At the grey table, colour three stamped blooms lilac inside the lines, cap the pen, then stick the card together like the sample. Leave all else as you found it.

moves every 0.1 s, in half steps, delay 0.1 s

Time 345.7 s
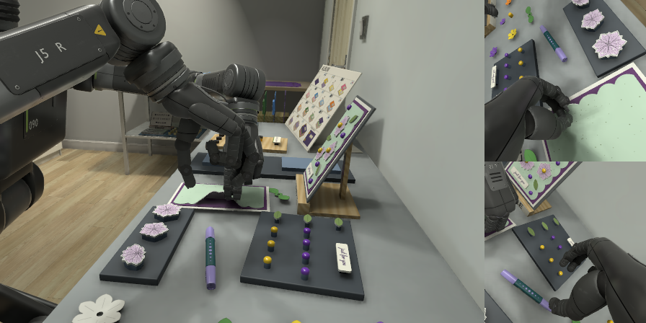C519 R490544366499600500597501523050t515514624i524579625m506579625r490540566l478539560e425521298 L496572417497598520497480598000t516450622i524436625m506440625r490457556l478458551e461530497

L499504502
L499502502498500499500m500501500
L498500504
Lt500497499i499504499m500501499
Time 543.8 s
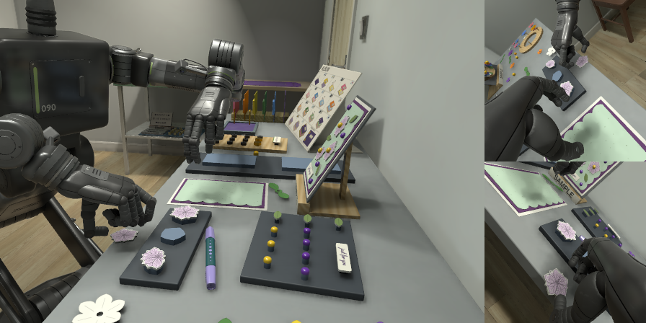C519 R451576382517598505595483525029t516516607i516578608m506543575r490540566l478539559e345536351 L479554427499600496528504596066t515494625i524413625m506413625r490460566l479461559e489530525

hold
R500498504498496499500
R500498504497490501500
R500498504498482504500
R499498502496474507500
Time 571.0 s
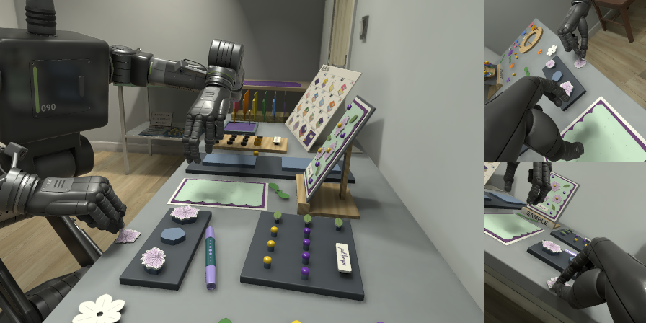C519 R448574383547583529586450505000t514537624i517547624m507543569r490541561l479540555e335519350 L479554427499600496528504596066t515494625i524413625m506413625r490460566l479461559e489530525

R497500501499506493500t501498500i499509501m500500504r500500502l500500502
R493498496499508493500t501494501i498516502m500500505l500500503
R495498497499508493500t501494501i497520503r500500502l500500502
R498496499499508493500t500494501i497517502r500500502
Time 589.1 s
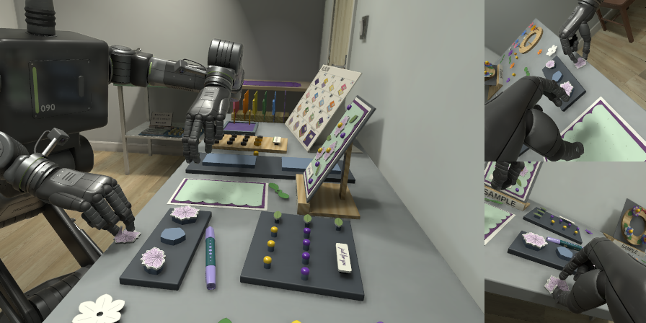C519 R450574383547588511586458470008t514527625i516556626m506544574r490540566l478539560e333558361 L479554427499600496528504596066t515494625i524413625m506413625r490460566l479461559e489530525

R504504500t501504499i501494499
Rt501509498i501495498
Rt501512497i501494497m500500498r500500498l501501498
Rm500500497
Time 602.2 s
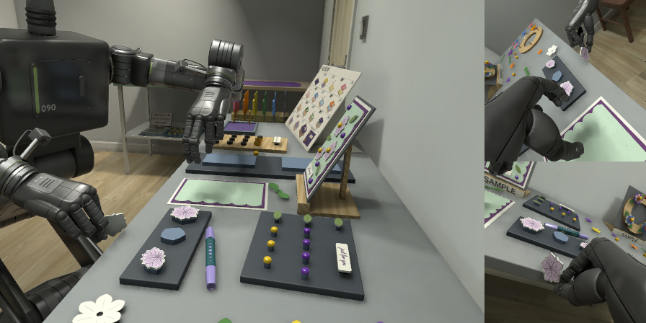C519 R441577380540591513589466469000t515537625i517548624m506544574r490540566l478539560e325550359 L479554427499600496528504596066t515494625i524413625m506413625r490460566l479461559e489530525

Rt501507497l501500497
Rt500506498i500495498m500500497r500500497l501500497
Ri500495498m500500497r500500497
Rm500500497r500501498l500501498
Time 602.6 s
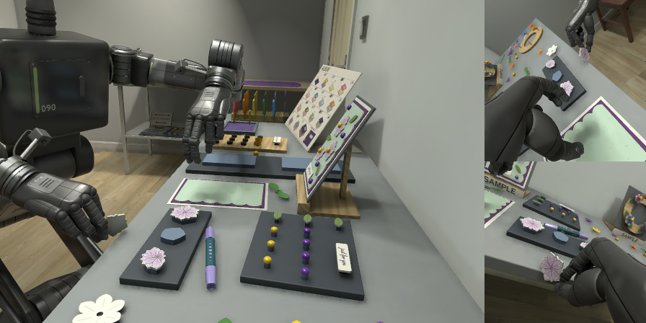C519 R441577380540591513589466469000t515538625i517548625m506544570r490540562l479539556e325550359 L479554427499600496528504596066t515494625i524413625m506413625r490460566l479461559e489530525

Ri501496498
Rt501505498r500501499
hold
hold
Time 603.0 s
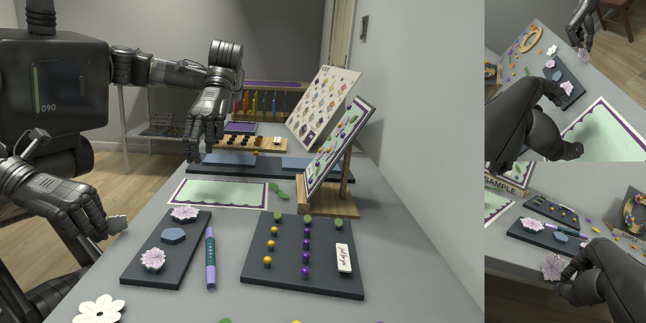C519 R441577380540591513589466469000t515538624i517549625m506544568r490541561l479540555e325550359 L479554427499600496528504596066t515494625i524413625m506413625r490460566l479461559e489530525

R499496502
R499494502
R502492501t500504499
R502492501
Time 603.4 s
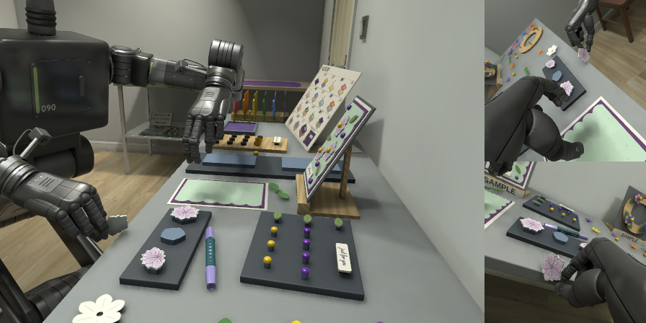C519 R442576380540591513589466469000t515538624i517549624m506544568r490541561l479540555e325550359 L479554427499600496528504596066t515494625i524413625m506413625r490460566l479461559e489530525

Ri501496499
R499496502
Rt500504498
R499496502
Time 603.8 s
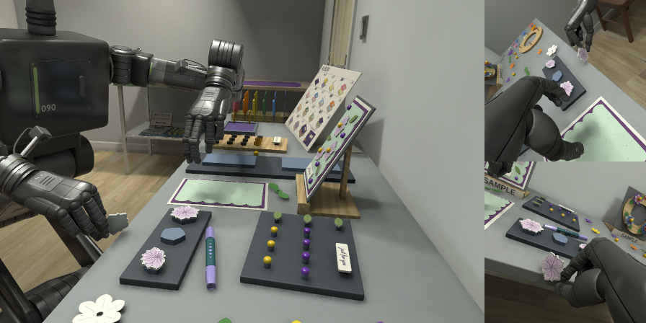C519 R442576379540591513589466469000t515538624i518549625m506544568r490541561l479540555e325550359 L479554427499600496528504596066t515494625i524413625m506413625r490460566l479461559e489530525

hold
hold
Rt500504499i500497498
hold
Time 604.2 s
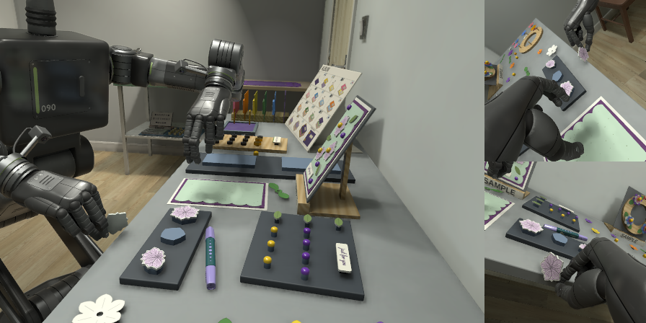C519 R442576379540591513589466469000t515537624i518549624m506544568r490541561l479540555e325550359 L479554427499600496528504596066t515494625i524413625m506413625r490460566l479461559e489530525

R499496502
R499494502
R501490503
R501488503
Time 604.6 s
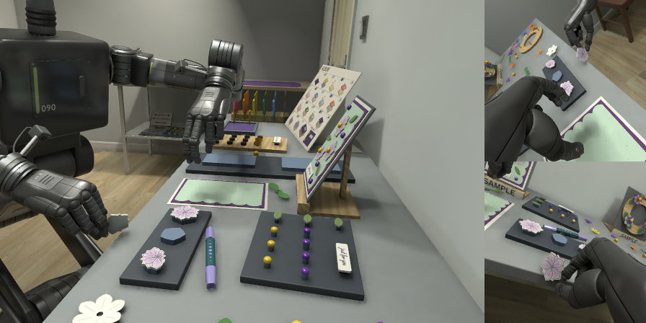C519 R442575379540591513589466469000t515538624i517549624m506544568r490541561l479540555e325549359 L479554427499600496528504596066t515494625i524413625m506413625r490460566l479461559e489530525

R504484502
R504480500i501497499
R511478501t500503499
R518478500
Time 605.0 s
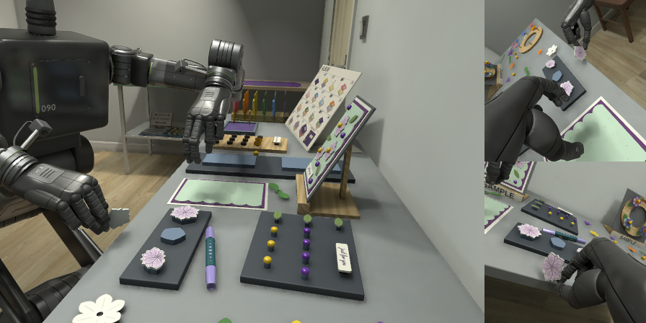C519 R443572379540591513589466469000t515538624i518550624m506544568r490541561l479540555e327549358 L479554427499600496528504596066t515494625i524413625m506413625r490460566l479461559e489530525

R524478501
R528476499
R530474500
R530474500i499500500
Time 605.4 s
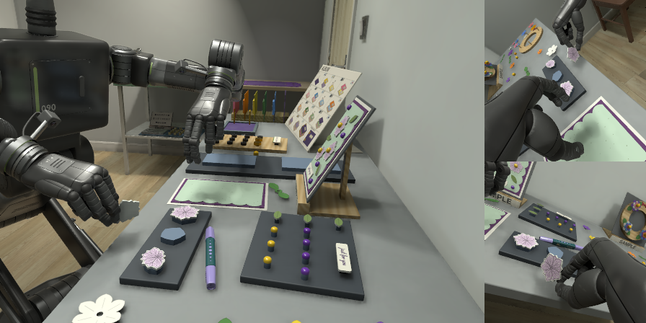C519 R449567379540591514589466469000t515538624i518550624m506544568r490541561l479540555e334551358 L479554427499600496528504596066t515494625i524413625m506413625r490460566l479461559e489530525

R527476500
R522480500
R518484500t501510497i501492497
R511488501t502518493i504481491m500500498r499500499l500500499
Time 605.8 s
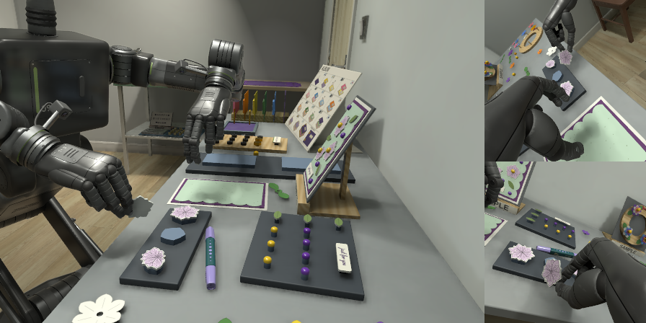C519 R454564378540591514589466469000t515539623i517550625m506544568r490541561l479540555e341552357 L479554427499600496528504596066t515494625i524413625m506413625r490460566l479461559e489530525

Rt502512496i503486494m500500497r499500497l500500498
R502496501t502510497i502491497
Rt502512497i501487495m500500497r500501497l500501498
R499498502t501514495i496489495m500501498l500501498
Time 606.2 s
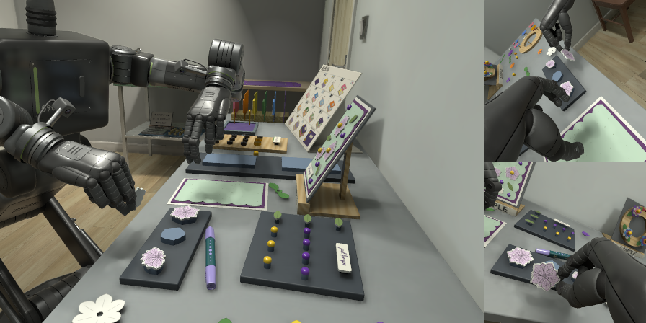C519 R454563378540591513589466469000t514541623i521549625m506544565r490541558l478540553e342552357 L479554427499600496528504596066t515494625i524413625m506413625r490460566l479461559e489530525

Rt503517494i500481491m500501498r500501498
Rt504519492i501479489r500501499
Rt505521492i503480491r500501499l500501499
Rt506523490i505476487m500500499
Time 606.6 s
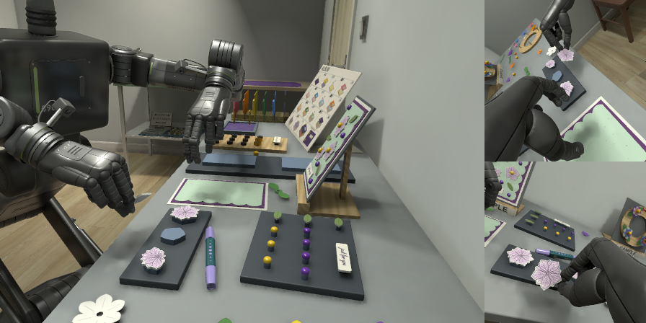C519 R454563378540591513589466469000t511541623i518547624m506545563r490542556l478541551e341553357 L479554427499600496528504596066t515494625i524413625m506413625r490460566l479461559e489530525

Rt506519492i504479489m500501498r500501498l500501498
Rt505510496i502488494m500501497r500501498
Rt505501499i501498499l500501498
Rt505501499i502499499m500499501r500500501l501499501
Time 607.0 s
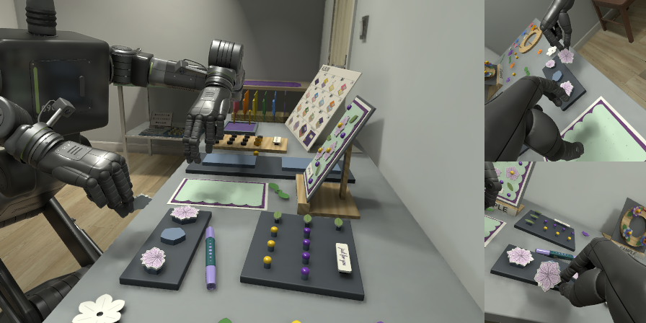C519 R454563378540591513589466469000t510540623i517547624m506546561r490543554l478543549e341553357 L479554427499600496528504596066t515494625i524413625m506413625r490460566l479461559e489530525

Rt504502499i502498499m500499504r500499503l501498503
Rm500499505r500498504l501498504
Rm500499505r500499504l501499503
Rl501500502
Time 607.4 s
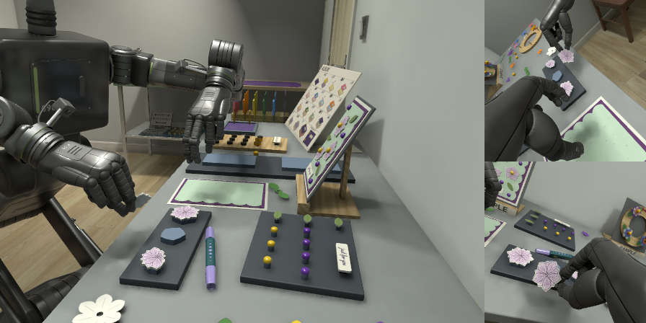C519 R454563378540591513589466469000t512539623i519548624m506544566r490542559l479541553e341553357 L479554427499600496528504596066t515494625i524413625m506413625r490460566l479461559e489530525

Rr500500502
Rt502502499m500500501l500500501
hold
Ri500498499
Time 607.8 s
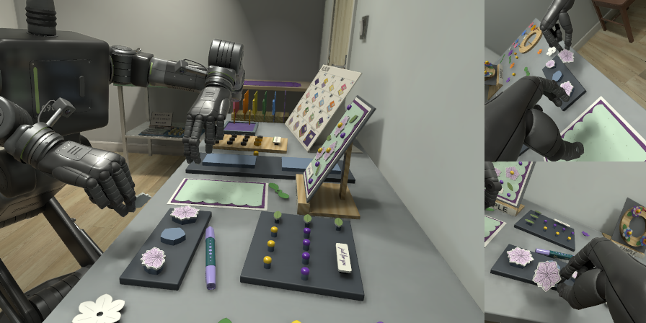C519 R454563378540591513589466469000t512539623i519548624m506544568r490542560l479541554e341552357 L479554427499600496528504596066t515494625i524413625m506413625r490460566l479461559e489530525

hold
hold
hold
hold
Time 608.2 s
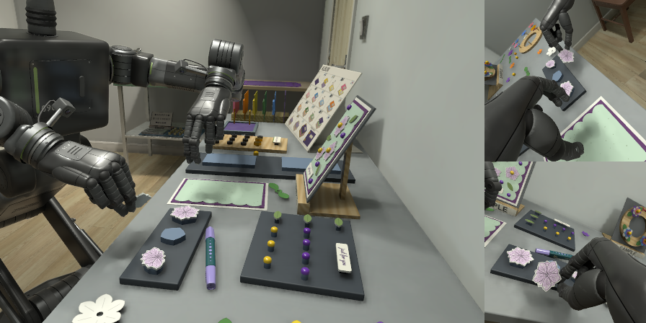C519 R454563378540591513589466469000t512539623i519548624m506544568r490542560l478541554e341553357 L479554427499600496528504596066t515494625i524413625m506413625r490460566l479461559e489530525

hold
hold
hold
hold
R500496504 L502498510t500497500i500504500m500504500
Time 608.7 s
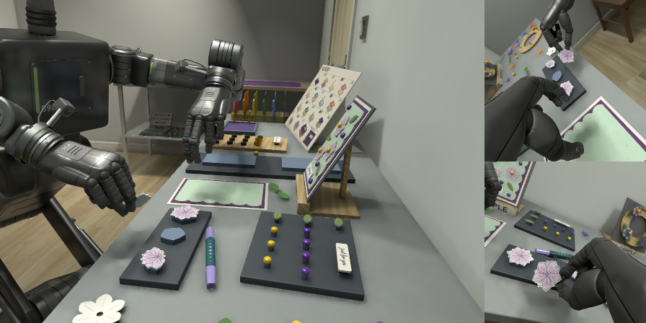C519 R454563378540591513589466469000t512539623i519548624m506544568r490542560l478541554e341553357 L479554427499600496528504596066t515494625i524413625m506413625r490460566l479461559e489530525

R502494505 L506500519t500491500i500510500m500509500
R505492512 L514500534t500489500i500512500m500512500
R508492515 L520500549t500489500i500512500m500512500
R513490523500498500500 L529502567t500490500i500512500m500512500
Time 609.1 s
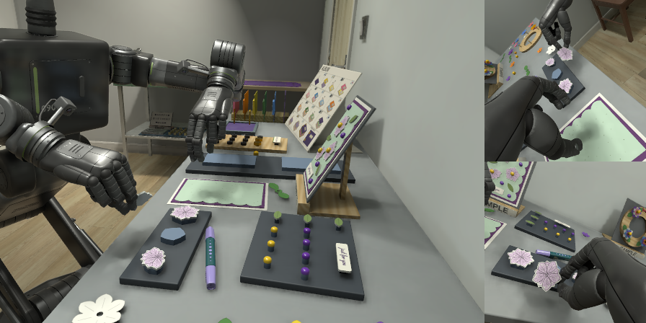C519 R455562380540591513589466469000t512539623i519548624m506544568r490542560l478541554e343553357 L481555431499600496528504596048t515485625i524423625m506422625r490460566l479461559e489530531

R519490528500496500500 L536504579t500490500i500511500m500511500
R524490533500494500500 L540504588t500490500i500505500m500505500
R526492536500492500500 L541504591t500496500i500504500m500504500
R527494539500488500500 L541504591t500496500e480494578
